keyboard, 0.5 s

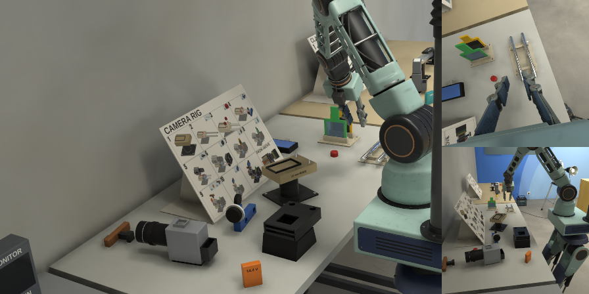R 342 708 1876, 30 85 43, 82 0 -57, 33. Base. Camera 870, -4 38 93, 100 10 0

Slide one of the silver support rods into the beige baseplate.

> d63 f69 w64
